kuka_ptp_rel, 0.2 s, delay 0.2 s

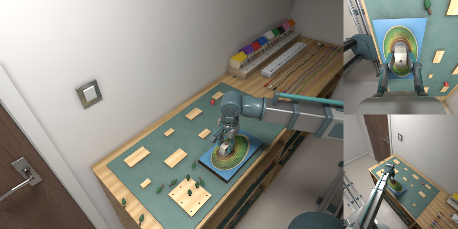R joints -31 93 67 67 -1 -93 -60, 561 303 953, 1 -1 -100, 100 1 1, 35. Torso joints 659. Base. Camera 247 843 1696, 56 -48 -68, -69 -72 -7

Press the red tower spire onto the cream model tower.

PTP_REL {A1 1.49, A2 1.79, A3 0.9, A4 0.9, A5 -0.69, A6 -0.22, A7 8.38}
